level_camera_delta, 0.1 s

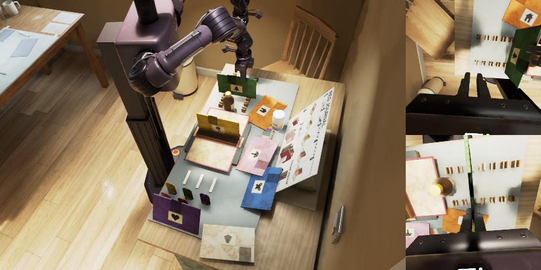R 86 1023 1121, 0 100 0, 37 0 93, 5. L 87 943 1300, 0 100 -1, -37 0 -93, 14. Base. Camera 1185, -8 79 61, 99 10 0

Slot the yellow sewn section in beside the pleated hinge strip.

R500513500500500500496 L500500500 B500500500
